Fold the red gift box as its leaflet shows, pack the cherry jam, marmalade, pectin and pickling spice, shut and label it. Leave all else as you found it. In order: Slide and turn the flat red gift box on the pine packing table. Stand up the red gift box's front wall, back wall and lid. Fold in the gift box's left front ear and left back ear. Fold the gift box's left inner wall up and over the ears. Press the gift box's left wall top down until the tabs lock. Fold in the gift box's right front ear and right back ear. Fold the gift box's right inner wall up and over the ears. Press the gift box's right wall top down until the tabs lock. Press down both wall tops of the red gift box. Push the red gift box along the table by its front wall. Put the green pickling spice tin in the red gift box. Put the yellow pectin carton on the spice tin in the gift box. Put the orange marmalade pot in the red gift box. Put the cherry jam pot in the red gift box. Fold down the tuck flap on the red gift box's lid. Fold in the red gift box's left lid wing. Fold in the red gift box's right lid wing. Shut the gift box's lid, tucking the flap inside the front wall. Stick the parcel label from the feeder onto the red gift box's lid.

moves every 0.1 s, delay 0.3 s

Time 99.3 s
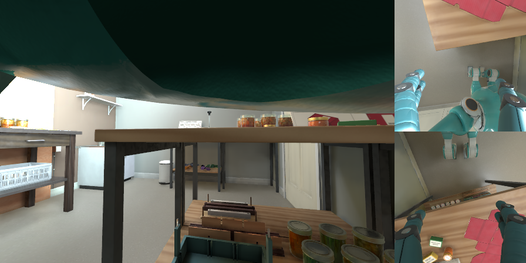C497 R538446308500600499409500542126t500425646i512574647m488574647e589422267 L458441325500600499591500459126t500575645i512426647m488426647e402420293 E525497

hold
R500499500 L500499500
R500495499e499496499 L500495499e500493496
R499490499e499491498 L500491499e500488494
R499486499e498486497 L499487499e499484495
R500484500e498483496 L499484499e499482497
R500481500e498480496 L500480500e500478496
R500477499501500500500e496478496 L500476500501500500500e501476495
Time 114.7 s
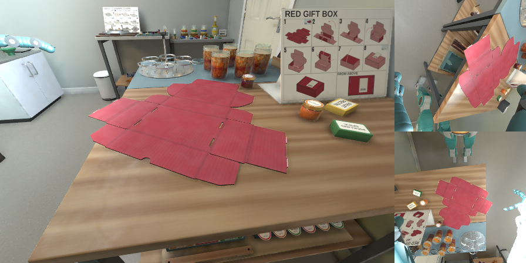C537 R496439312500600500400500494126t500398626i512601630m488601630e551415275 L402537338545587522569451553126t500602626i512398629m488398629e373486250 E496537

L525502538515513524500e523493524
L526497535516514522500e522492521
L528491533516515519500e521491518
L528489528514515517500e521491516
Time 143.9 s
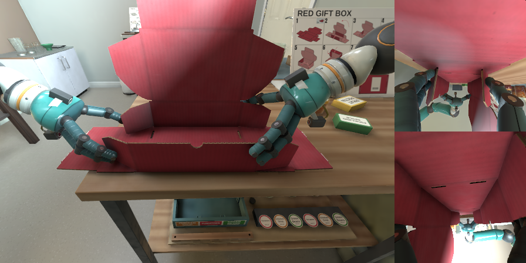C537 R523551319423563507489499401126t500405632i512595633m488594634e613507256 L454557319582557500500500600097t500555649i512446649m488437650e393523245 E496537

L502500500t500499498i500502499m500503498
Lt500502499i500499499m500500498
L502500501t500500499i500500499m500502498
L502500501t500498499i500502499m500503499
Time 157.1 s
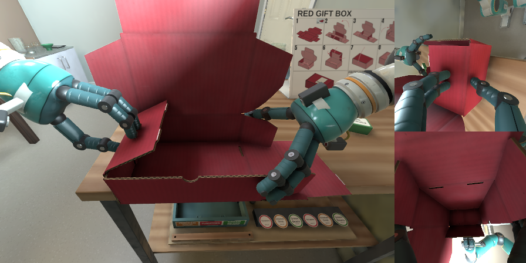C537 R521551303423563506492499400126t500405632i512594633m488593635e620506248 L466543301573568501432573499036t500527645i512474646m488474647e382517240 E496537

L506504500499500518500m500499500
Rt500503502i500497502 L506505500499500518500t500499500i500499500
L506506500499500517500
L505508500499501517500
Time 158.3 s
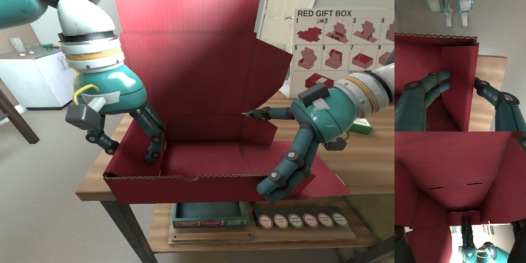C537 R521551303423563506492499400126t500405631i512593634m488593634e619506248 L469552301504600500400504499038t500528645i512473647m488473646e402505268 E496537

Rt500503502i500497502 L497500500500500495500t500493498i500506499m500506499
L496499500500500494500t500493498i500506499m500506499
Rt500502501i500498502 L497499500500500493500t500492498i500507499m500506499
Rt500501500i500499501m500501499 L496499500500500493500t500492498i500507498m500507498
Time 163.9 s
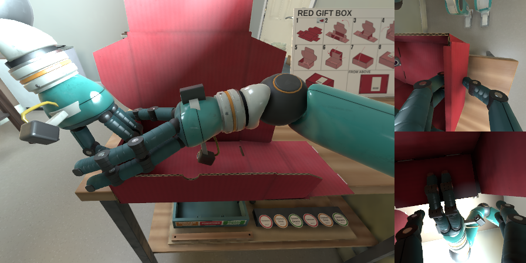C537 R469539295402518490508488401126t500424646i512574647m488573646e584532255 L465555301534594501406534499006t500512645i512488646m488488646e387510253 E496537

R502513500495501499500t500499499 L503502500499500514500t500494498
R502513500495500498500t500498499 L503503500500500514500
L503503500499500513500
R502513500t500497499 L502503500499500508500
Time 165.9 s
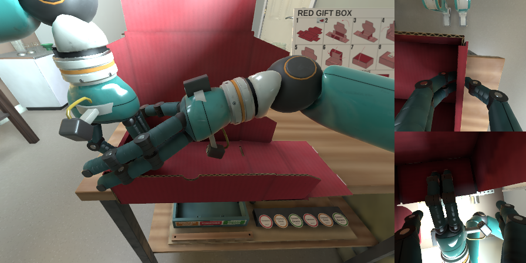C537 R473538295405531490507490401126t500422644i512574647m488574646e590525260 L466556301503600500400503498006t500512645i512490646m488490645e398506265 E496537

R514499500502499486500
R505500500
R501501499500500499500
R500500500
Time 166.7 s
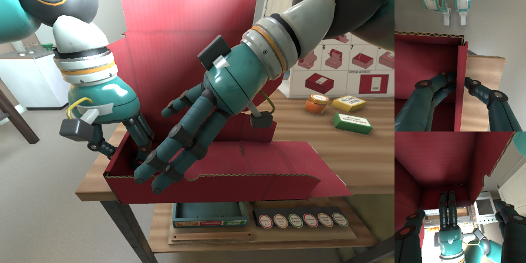C537 R485537294424565493504494400126t500425645i512574647m488574646e598506271 L466556301503600500400503498006t500512645i512490646m488490645e398506265 E496537

L500501499t500499500i500501500m500501500
Lt500502500i500498500m500499500
Lt500503500i500497500m500497500
L500501500t500504500i500496500m500496500
hold
Li500497500
Lt500501500m500498501
R504501500t500496498i500504498m500504498 Lt500504500i500495501m500495501
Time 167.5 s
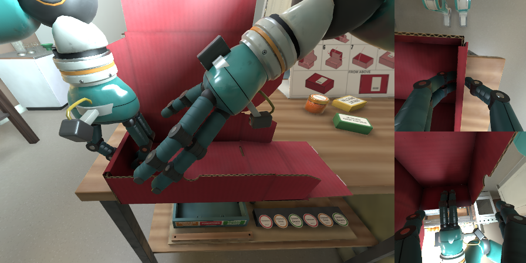C537 R485537294424564492504494400126t500425645i512574647m488574646e598506271 L466556301503600500400503498012t500515645i512487646m488487645e398506265 E496537

R522501499501499499500t500488492i500512492m500512492 L500500500500501501500t500513500i500487501m500486501
R543501499502499498500t500480486i500521487m500520487 L500500499500501503500t500516500i500483500m500483500
R554501498502499497500t500480485i500521486m500521486 L500500499500500504500i500487500m500487500
R555501498502499498500 L500500499500500503500
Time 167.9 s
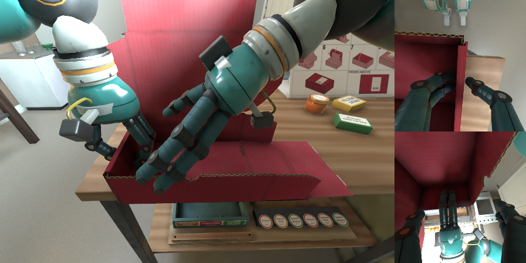C537 R487538294424565492505494400126t500423644i512576646m488576645e599506270 L466556301503600500400503499020t500519645i512482646m488483646e398506265 E496537

R554503499502499498500m500507495 L500500500500500502500
R554506500502501499500
R554508501501502500500 Lm500499500
R554509502501503500500e527482466 L500501500500501500500
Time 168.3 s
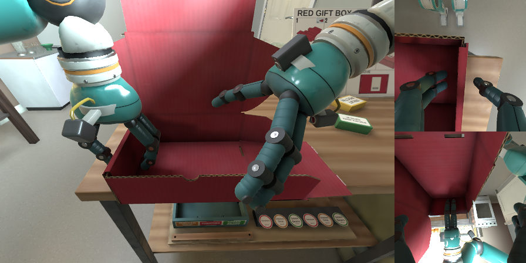C537 R506538293426567494506497400126t500403630i512596633m488596632e613500260 L465556301499600500400499499048t500533645i512468647m488468646e399505266 E496537

R553511504501503500500e522482469 L503504502500503502500
R549515508501503501500 L506507504500506504500
R537523519500502505500 L508509505500507505500
R524531528500500508500 L508510505500507505500
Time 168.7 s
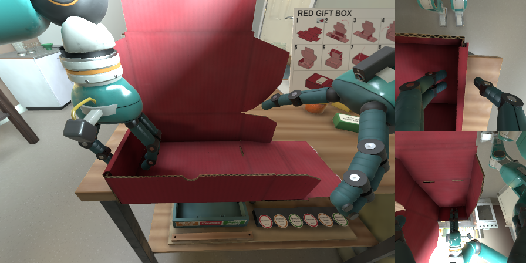C537 R530541294427568497503499400126t500401628i512597632m488597632e627493245 L465556301498600500400498500049t500534645i512468647m488467646e400505266 E496537

R509530523500500508500 L505512504
R497523512500500506500 L501512502
R489518504500500503500 L500509499
R485515502500500502500 Li500498501
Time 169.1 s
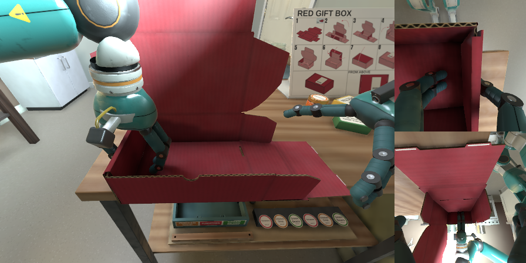C537 R546550301422563499501500400126t500401628i512597632m488597632e628497239 L468559303492600501401492509049t500534645i512468647m488467646e405505269 E496537

R482510502 Lm500498501
R482505501e495504507 Li500496502
R488501500 Lm500496502
R496500501 Li500495502
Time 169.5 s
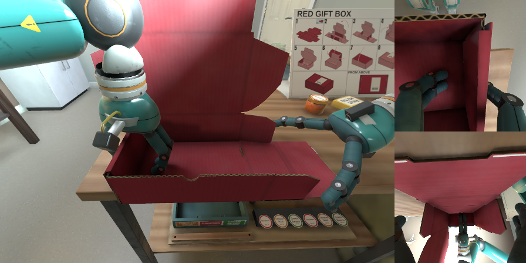C537 R542559304418557499501500400126t500401628i512597632m488597632e623507241 L469561304492600501401492510048t500534645i512470645m488469645e406506269 E496537

L498507499
Rm500502499 Li500494502m500495502
hold
Li500493502m500495502
Lm500495502
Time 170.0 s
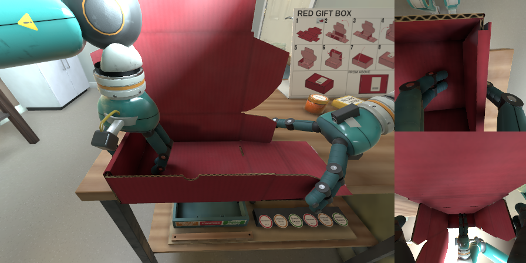C537 R538560304418557499501500400126t500401628i512597632m488599631e622508243 L469561304493600501401493510048t500534645i512469646m488469646e406506269 E496537

R500499502 Li500493502m500494502
hold
Li500492502
Lm500494502
Rm500499500
R499500501t500508507i500491506m500491505 Li500492502m500494502
Rt500512510i500487508m500487508 Lm500493502
R498500502t500512510i500488508m500501500 Li500491503
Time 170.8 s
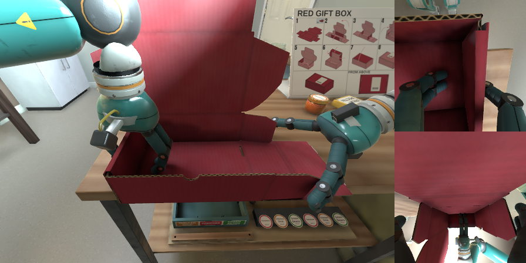C537 R538559304418557500501500400126t500401628i512597632m488600631e622508243 L469560304493600501401493510049t500534645i512468646m488468646e406506269 E496537

Rt500512509i500490507m500505497
R500500501t500512508i500488507
R500499501t500513507i500488507 Li500491502
R500499501t500512504i500500499
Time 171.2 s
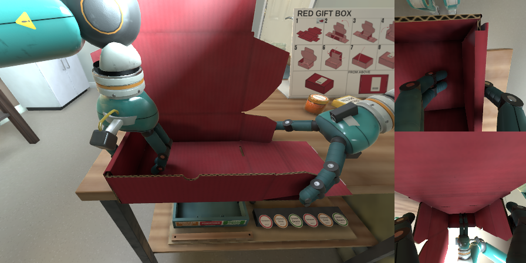C537 R537559305418557499501500400126t500412638i512586639m488594634e622508243 L469560304493600501401493510049t500534645i512468647m488468647e406506269 E496537

R500499501t500506502i500498501m500497502 Li500490502m500493501
Rt500509503i500489504m500490507
R501499500t500519505i500475507m500482510
R501498500t500524505i500474507m500481510 Li500490501
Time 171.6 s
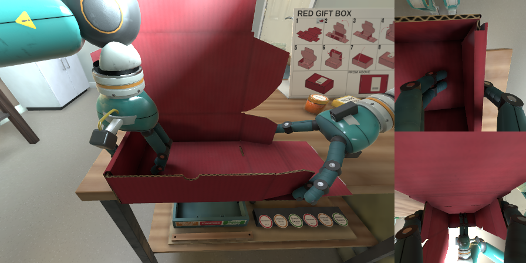C537 R537559305418557499501500400126t500427645i512579644m488597632e622508243 L469560304493600501401493510049t500534645i512468647m488468647e406506269 E496537

R501499501t500525505i500477506m500480508
R501499501t500519503i500483504m500484505 Li500490501m500493501
R501499501t500516500i500482500m500483506 Lm500493501
Rt500512496i500486497m500487505
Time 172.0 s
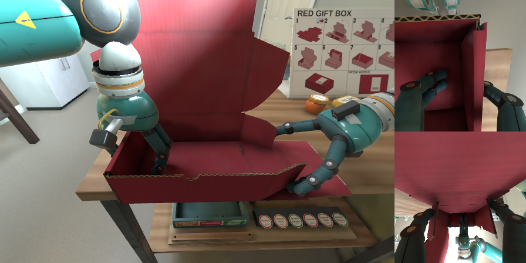C537 R538558305418557500500500400108t500444650i512559650m488579642e622507243 L469560304493600501401493510050t500534645i512468647m488467647e406506269 E496537

R501499501t500505496i500492497m500493504 Li500490502
Rt500500496i500497497m500496503
R500499501t500498497i500498497m500497501 Lm500493501
Rt500497497i500500497m500499499 Li500489502
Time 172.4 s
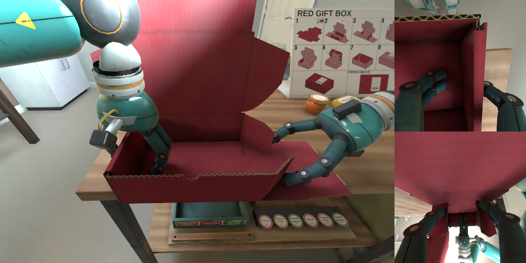C537 R538558305418557500500500400073t500462650i512542650m488561649e622507243 L469560304493600501401492510050t500534645i512467646m488467647e406506269 E496537

R499500501t500496498i500501498m500500497
Rt500502499i500497499m500497497
R498500500
Rt500504500i500495500m500497500
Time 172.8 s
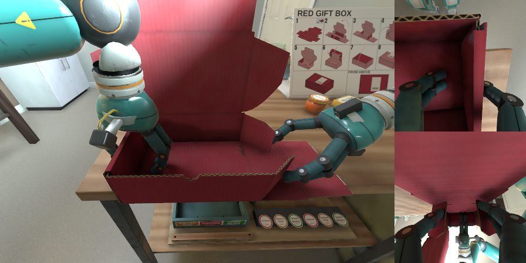C537 R538557305418558500500500400074t500459646i512542647m488558650e622507243 L469560304493600501401492510050t500534645i512467646m488467647e406506269 E496537

R498500501t500505500i500494500m500497500
Rm500496500
R499501501t500505499i500495499
R499501500t500505499i500494499m500496499
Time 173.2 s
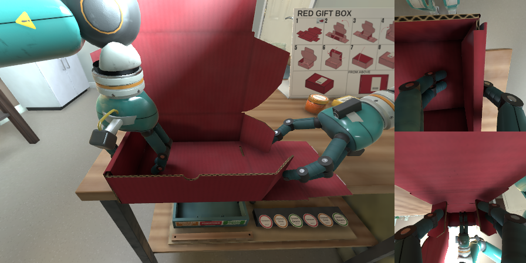C537 R538557305418558500500500400070t500460646i512540646m488555648e622507243 L469560304493600501401492510050t500534645i512467646m488467647e406506269 E496537

R498501500t500505499
Rt500505500i500495500m500496500
R498500501t500505500i500495500m500496500
R498500501t500505500i500495500m500495500
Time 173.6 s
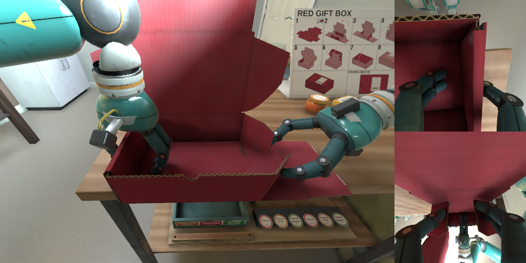C537 R537557305418557500500500400062t500464645i512535646m488551647e622507243 L469560304493600501401492510050t500534645i512467646m488467647e406506269 E496537

R498500501t500505499i500495500m500495500
R498501501t500505499i500495499m500495500 Li500489502
R498501501i500495499
R497501501t500503500i500497500 Lm500494501
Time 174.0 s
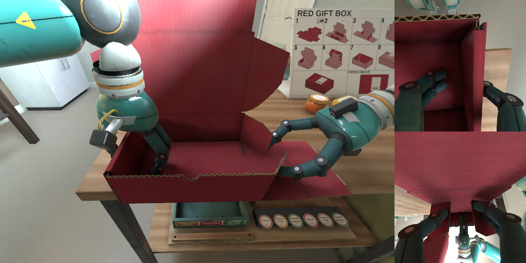C537 R536557305418557500501500400054t500469645i512531646m488548647e622507243 L469560304493600501401492510050t500534645i512467646m488467647e406506269 E496537

R497500501t500501500m500498500
R497500500i500500501
R496500500t500499501
R496501501
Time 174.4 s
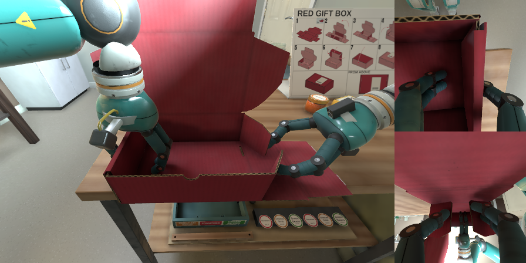C537 R535557305418557500501500400048t500472644i512527645m488545647e621507244 L469560304492600501401492510050t500534645i512467646m488467647e406506269 E496537

Ri500501500
Rt500492500i500509500
Rt500490500i500511500
Li500488502
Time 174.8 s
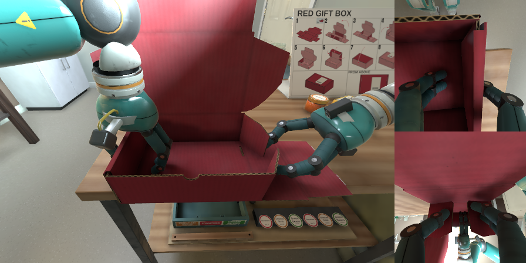C537 R534557305418558499501500400048t500471645i512527646m488545647e621508244 L469560304492600501401492510050t500534645i512467646m488467647e406506269 E496537

R498500500t500508500i500492500m500497500
R490501500t500514499i500487499m500495500
R481502499500501500500
R474502499t500506499i500496499
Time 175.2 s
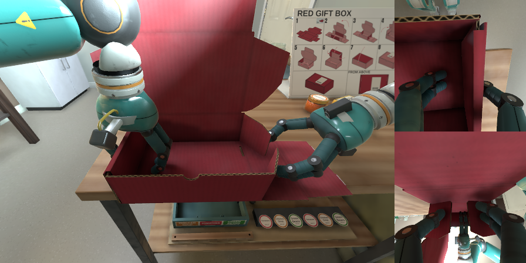C537 R534557305418557499501500400061t500463645i512537646m488545647e621508244 L469560304492600501401492510050t500534645i512467646m488467646e406506269 E496537

R471502500i500499500m500496500e489504512
R469502501t500502499m500495500e487504515
R469501501i500499500m500495500
R468502500t500502500m500496500
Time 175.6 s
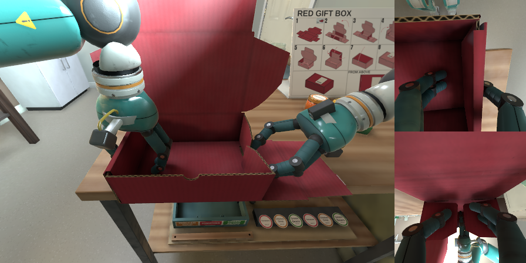C537 R526558304418557500500500400040t500475644i512525645m488540646e619510246 L469560304492600501401492510050t500534645i512467646m488467646e406506269 E496537

R468501501t500499500m500499500
R468501501t500496501i500502500
R470501501t500491501i500507500
R481501498t500489502i500509501 Lm500495501
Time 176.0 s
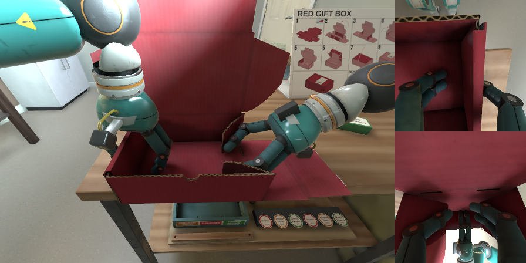C537 R513558305418557500500500400035t500478644i512524646m488534646e613512252 L469561304492600501401492510050t500534645i512467646m488467647e406506269 E496537

R496500496t500490501i500508501m500500501
R519499498t500493501
R540499501t500495500e523489485
R549498502e526486481
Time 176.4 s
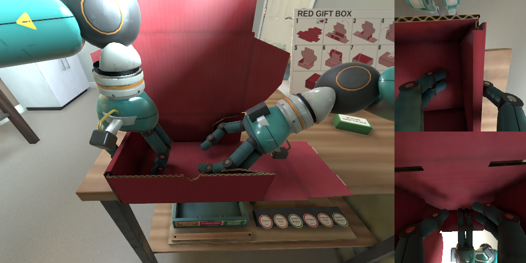C537 R503559305418557500500500400045t500470645i512529646m488534646e607515257 L469561304493600501401492510050t500534645i512467646m488466647e406506269 E496537

R550498502m500500499e524488480
R548498503e520489480
R546498501498501500500t500504500i500496500m500495500e518489481 Lm500496502
R537493496491508500500t500510500i500495500m500495500e519484481
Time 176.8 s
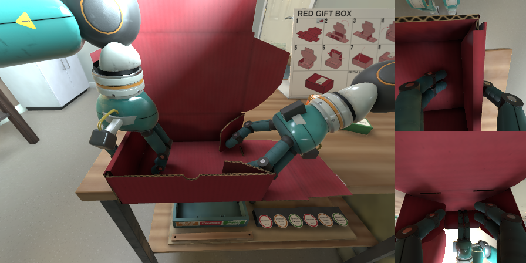C537 R516558304418558500499500400054t500463645i512534647m488534647e614511251 L469560304493600501401492510050t500534645i512467646m488466647e406506269 E496537

R528492488482516500500t500507500i500495500e521480481
R522490485478520500500t500505500i500495500m500496500e520477481
R521490484477520500500t500505499i500496499m500496499e519474481
R520489485478520501500t500516496i500488497m500488497e517472482 Lm500495501
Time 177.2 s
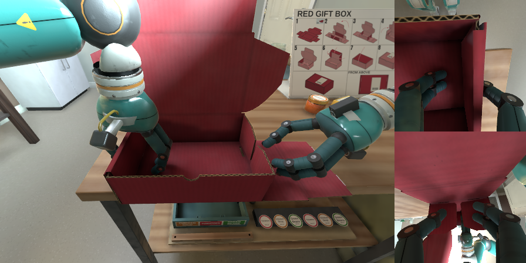C537 R536556303418558502492491401045t500468646i512531647m488530647e623506243 L469561304493600501401492510050t500534645i512467647m488467647e406506269 E496537

R521490484478520501500t500504499i500497499m500497499
R521490485478520500500t500498501i500501501m500502501
R521491486477520500500t500493502m500505502 Li500489502
R521495489477519501500
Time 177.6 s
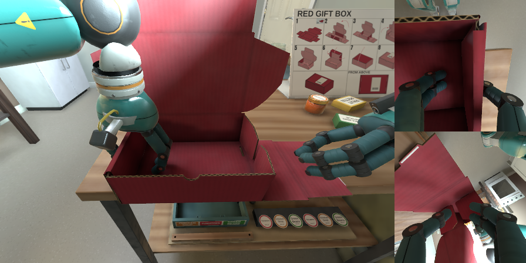C537 R545551296419559507463460416027t500479644i512522645m488522645e631494234 L469560304493600501401493510050t500534645i512466647m488467647e406506269 E496537

R522499491478519502500
R522504495478519502500
R522509497477519503500
R522512499477519504500e501493497
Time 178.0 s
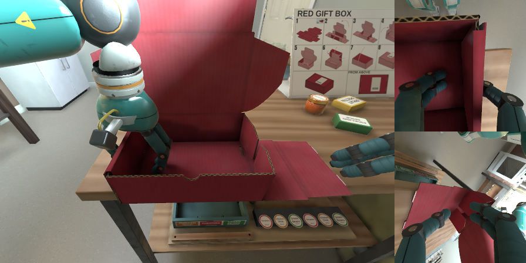C537 R554548290422561511443436448035t500473645i512525647m488526647e636481227 L469560304493600501401493510050t500534645i512466647m488467647e406506269 E496537

R521513501478519503500 Lm500496500
R518511502482516502500
R513509501487511502500 Li500490501
R507505500493506501500
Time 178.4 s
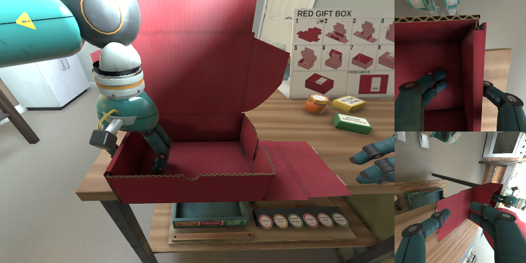C537 R564551288422561513438423489036t500473645i512525647m488526647e637476224 L469561304493600501401493510050t500534645i512466647m488467647e406506269 E496537

Li500490502
hold
R500501501 Lm500497501
R500503501
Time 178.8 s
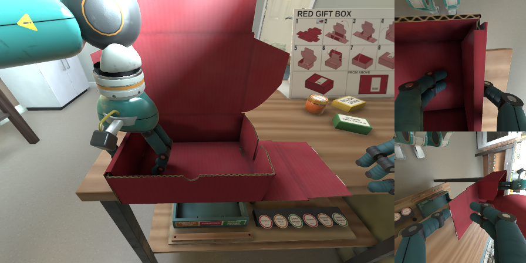C537 R568554288423562514439421511036t500473645i512525647m488526647e637476224 L469561304493600501401493510051t500534645i512467646m488466646e406506269 E496537

R499514501 Lm500498501
R497525502
R491527502
R483521501
R475511501 Lm500498501
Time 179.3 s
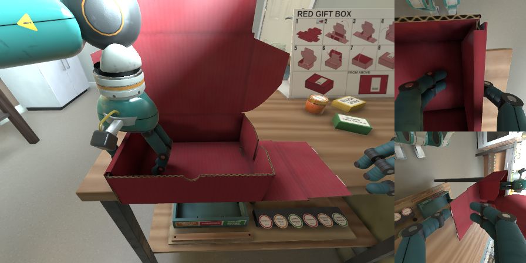C537 R568557288423562514439421511036t500473645i512525647m488526647e637478224 L469561304493600501401493510051t500534645i512467646m488466646e406506269 E496537

R472503500e496505512
R482492500
R494483500
R500479501
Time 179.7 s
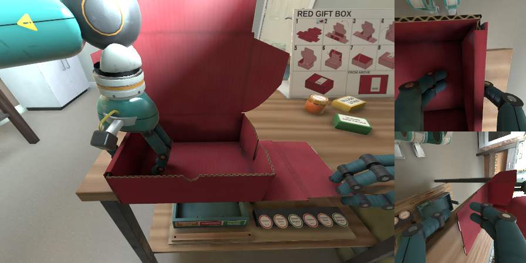C537 R561565289422562514439421511036t500473645i512525647m488526647e635487226 L469561304493600501401493510050t500534645i512467646m488466646e406506269 E496537

R499477503500499501500 Lm500499501
R496474513500495502500
R492470524500491503500
R488467527500490505500
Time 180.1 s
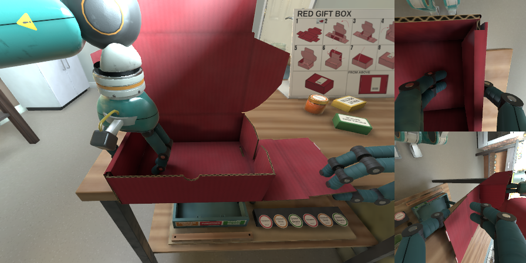C537 R557560289423562514439421511036t500473645i512525647m488526647e636483228 L469561304493600501401493510050t500534645i512467646m488466647e406506269 E496537

R485467524500491506500e492504522
R480466518500493507500
R475466513500495507500t500502500
R471470506500498508500
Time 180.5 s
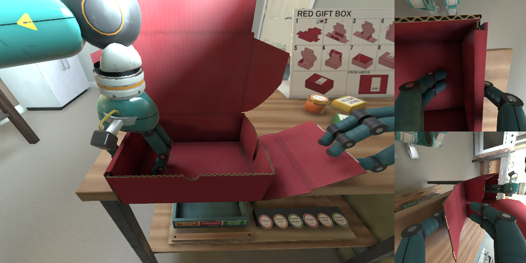C537 R553547296419558506442419505037t500472646i512525647m488526647e634482234 L469561304493600501401493510050t500534645i512467647m488467647e406506269 E496537

R468472503500499509500 Lm500499501
R470479501500500509500t500502500
R472486501500500508500e495510508
R472492500500500508500t500502500e494512508
